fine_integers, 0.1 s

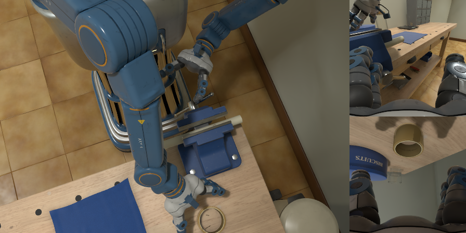R 624 25 135, 56 35 -75, -51 86 2, 115, tips 0 -72 116, 15 70 117, -15 70 117. L 283 104 96, 66 -75 0, -75 -66 1, 109, tips 0 72 116, 19 -63 120, -14 -57 122. Camera 591 -32 1007, -24 9 -97, 33 94 1
62398,2530,13544,-6378,23510,2625,11460,0,-7167,11573,1524,7047,11742,-1523,7047,11742,28302,10430,9558,17190,-7608,17134,10910,0,7180,11559,1865,-6307,12001,-1382,-5673,12183

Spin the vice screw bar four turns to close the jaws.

63575,3456,11465,-6526,23064,2649,11460,0,-7162,11576,1530,7043,11744,-1530,7043,11744,28650,12515,8040,17244,-7686,17272,11460,0,7197,11557,1576,-6971,11727,-1445,-7579,11431
